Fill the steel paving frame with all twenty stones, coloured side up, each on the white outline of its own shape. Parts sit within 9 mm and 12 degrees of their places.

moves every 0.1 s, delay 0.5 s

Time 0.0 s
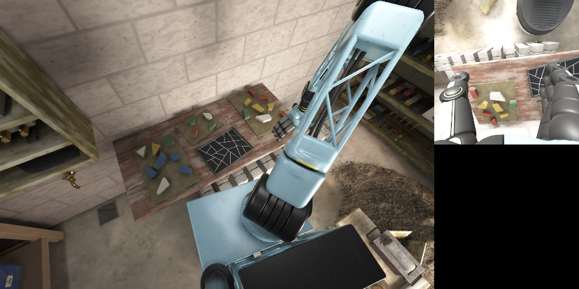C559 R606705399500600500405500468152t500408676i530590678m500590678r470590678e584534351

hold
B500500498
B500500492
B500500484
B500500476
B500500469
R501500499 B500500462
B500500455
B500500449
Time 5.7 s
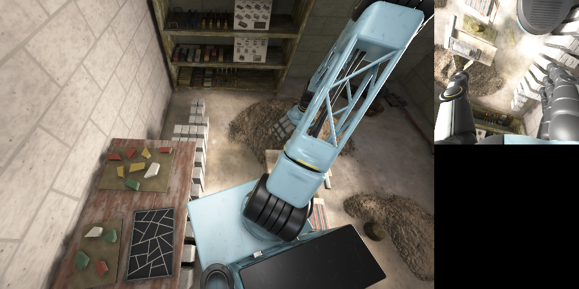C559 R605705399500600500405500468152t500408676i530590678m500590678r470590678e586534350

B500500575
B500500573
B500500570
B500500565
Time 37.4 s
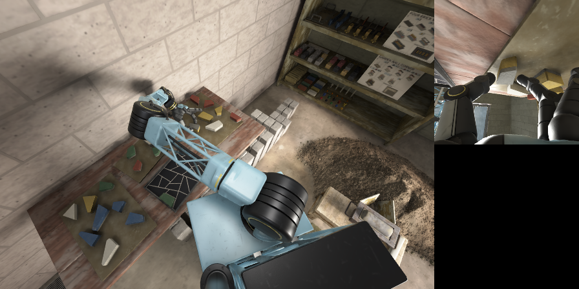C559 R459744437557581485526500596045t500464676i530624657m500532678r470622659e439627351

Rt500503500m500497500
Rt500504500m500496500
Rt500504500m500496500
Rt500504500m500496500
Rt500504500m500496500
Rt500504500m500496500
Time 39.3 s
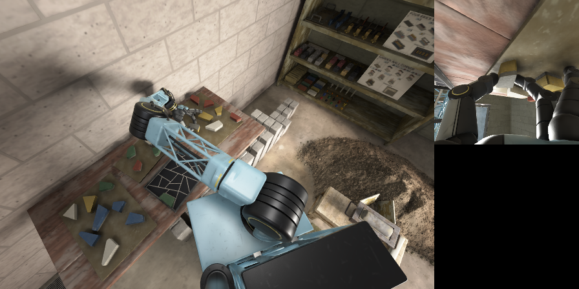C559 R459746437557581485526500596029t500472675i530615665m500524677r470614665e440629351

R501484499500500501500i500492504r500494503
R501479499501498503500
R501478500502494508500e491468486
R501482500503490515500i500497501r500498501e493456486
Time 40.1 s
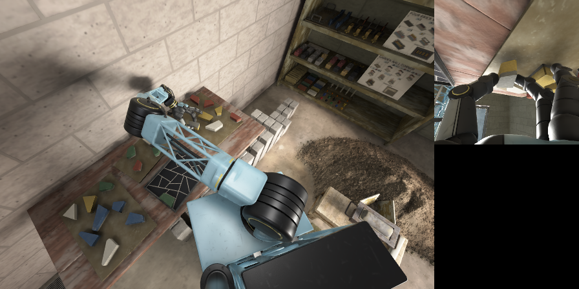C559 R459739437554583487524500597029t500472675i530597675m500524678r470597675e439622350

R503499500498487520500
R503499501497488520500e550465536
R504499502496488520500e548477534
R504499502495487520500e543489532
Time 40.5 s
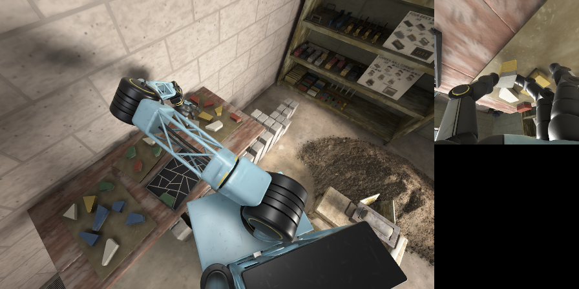C559 R460736437528596498504501600029t500472675i530594676m500524678r470596676e440600347

R503500502494486521500e539499531
R503500503492486522500e539509533
R503502504490485522500
R503502504488484523500
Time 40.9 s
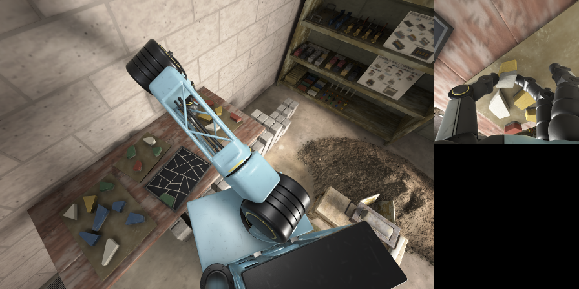C559 R460735437499600498484502599029t500473675i530594676m500524678r470595676e458581360

R503502504487484524500e551536540
R503504504485484523500e545551537
R501506503484485521500
R501507503486487517500
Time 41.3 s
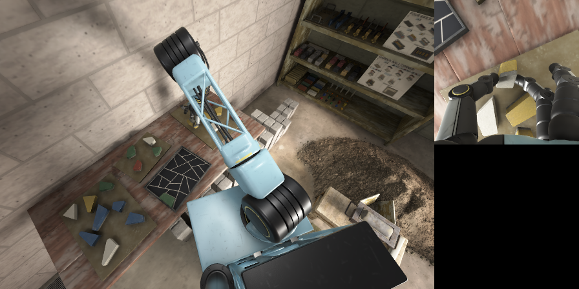C559 R461735438471595486462502593029t500473675i530594676m500524678r470595676e474580373

R502506502488489514500
R502504501491493509500
R501504500495497505500
R500502499498499502500
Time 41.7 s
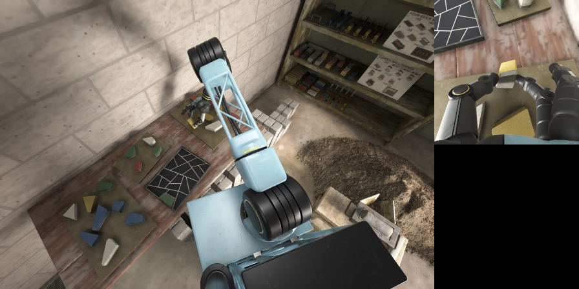C559 R461736439452579463442503582029t500473675i530594676m500524678r470595676e493594389

R500500499499500501500
hold
hold
hold
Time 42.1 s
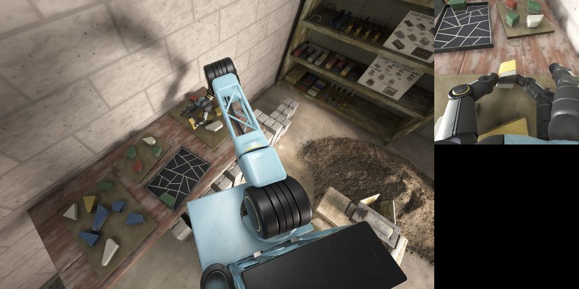C559 R461738440446560441429503570029t500473675i530594676m500524678r470595676e504616396

Ri500509495r500510495
Ri500510495
Ri500510495r500509495
Ri500509495r500509494
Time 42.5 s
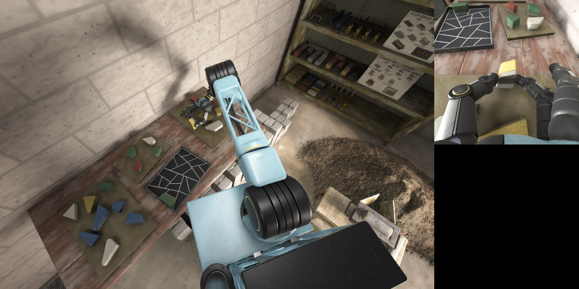C559 R461738440445559441428503570029t500473675i530594676m500524678r470595676e506618397

Ri500509494r500509494
Ri500509494r500509494
Ri500509494r500509494
Ri500509494r500509493
hold
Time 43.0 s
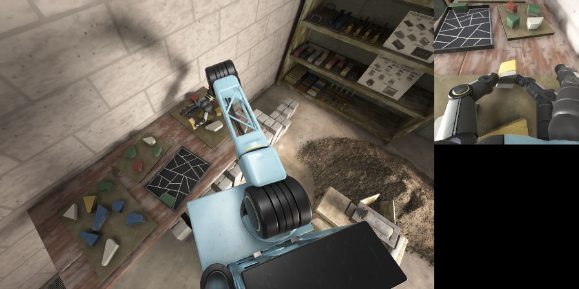C559 R461738440445559441428503570029t500473675i530605671m500524678r470606671e506618397

hold
R500503500
R500506500499500501500
R500508500
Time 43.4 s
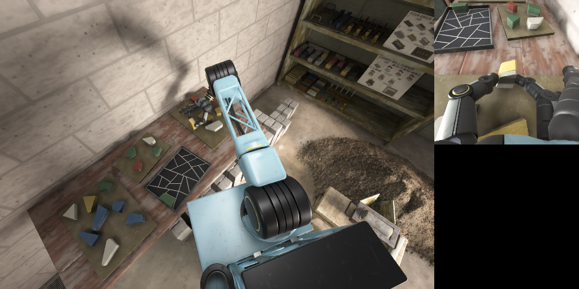C559 R461738440445559441428503570029t500473675i530614665m500524678r470616664e506618397

R501507500500501501500
R500505500
R500504500
R500502500
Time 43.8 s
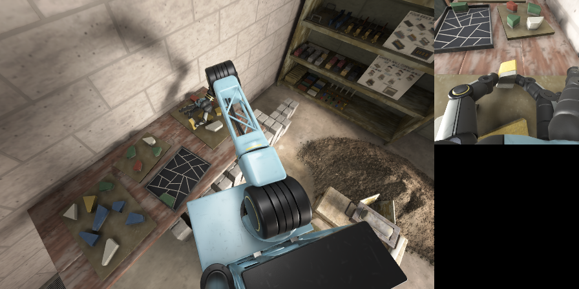C559 R461739440445559440428503570029t500473675i530620661m500524678r470619662e506619397

hold
hold
R500501500t500508498i500503497m500488497r500502499
Rt500499500i500501500m500499500r500501500
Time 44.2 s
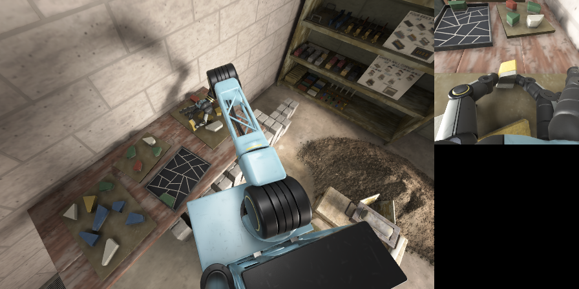C559 R461742440444558441429503570029t500473675i530620661m500524678r470619662e507622398

Rm500501500
Rt500499500i500499501
R500501499i500499501r500499501
Rt500499500m500501500
Rt500495500m500505500
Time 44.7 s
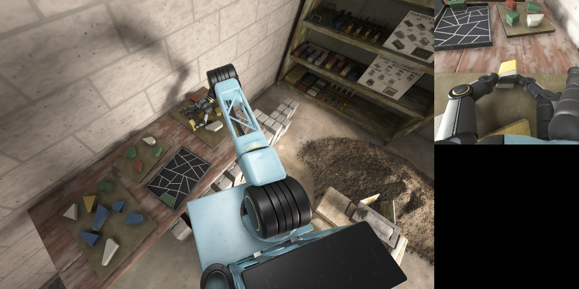C559 R461742440444558441429503570029t500472675i530622659m500525678r470619662e507623398

Rt500490500i500501499m500510500r500503497
Rt500490500i500503498r500505496
Rt500495500i500503497m500505500
Ri500502498
Ri500502498r500504496
Ri500503497
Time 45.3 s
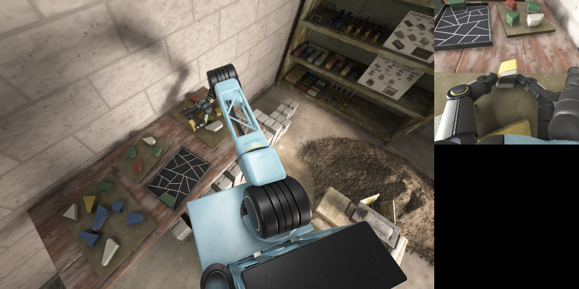C559 R461742440444558441429503570038t500468676i530621660m500530678r470619662e507623398

Ri500505496r500504496
Rr500503497
Ri500503497
hold
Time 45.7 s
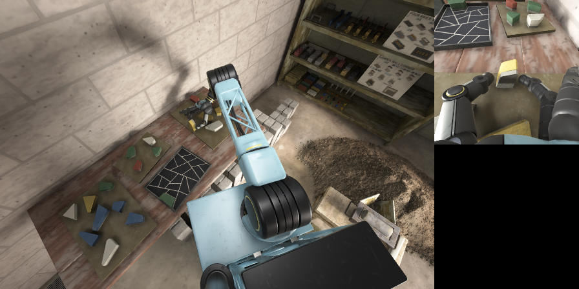C559 R461742440444558441429503570052t500461676i530621660m500536678r470621660e507623398

R500500500501500499500r500503497
R500499500503500497500
R499497499507499492500r500503497
R497496497514499485500r500503497e463455485
R495494496519499481500r500503497e451442475
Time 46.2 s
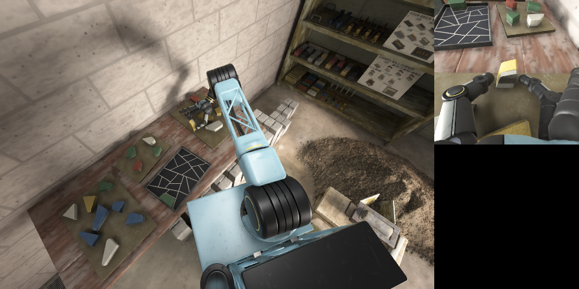C559 R461742440444558441429503570052t500461676i530625657m500536678r470620661e507623398

R495493495521498478500r500503497
R497493496522498477500r500505496e451445464
R496494495524498476500e458448463
R496495495524498476500e460457461
